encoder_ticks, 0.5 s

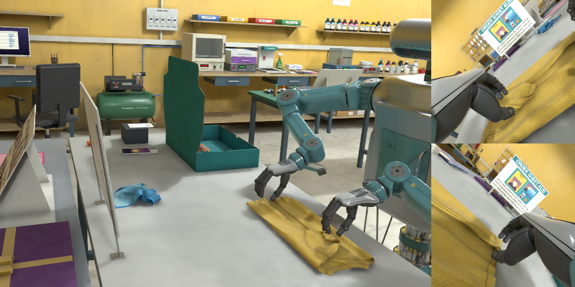R joints 81 51 -111 128 -3 -76 104, 488 -188 36, 37 0 -93, 93 -1 37, 31, tips 15 24 124, 21 70 125, 4 70 125. L joints 28 30 -59 133 -21 -89 62, 437 102 49, 37 0 -93, -93 0 -37, 32, tips 15 -23 124, 21 -70 125, 4 -70 125. Torso joints 279. Base. Camera 1131 968 568, -35 -90 -27, -94 35 5
2969,2627,781,3506,2009,1180,3236,31,15,24,124,21,70,125,4,70,125,2366,2386,1372,3565,1814,1038,2756,32,15,-23,124,21,-70,125,4,-70,125,279,0,0,2048

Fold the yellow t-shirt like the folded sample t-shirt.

2980,2637,790,3529,2070,1180,3214,31,15,23,124,21,70,125,4,70,125,2367,2380,1381,3582,1841,1007,2741,32,15,-23,124,21,-71,126,4,-70,125,279,0,0,2048
